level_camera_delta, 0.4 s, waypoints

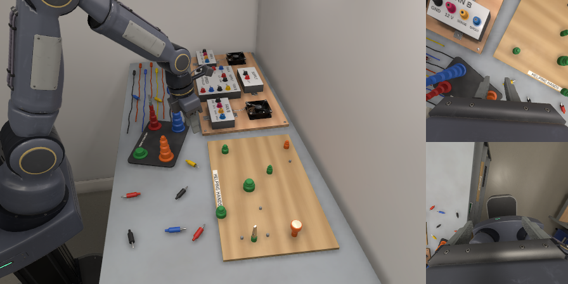R -434 347 240, 0 100 0, -90 0 -44, 110. L -79 563 748, 14 99 8, 48 0 -88, 32. Base. Camera 671, -2 64 76, 100 3 0

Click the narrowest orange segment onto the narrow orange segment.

R500500500 L654518522503500496500 B500500500
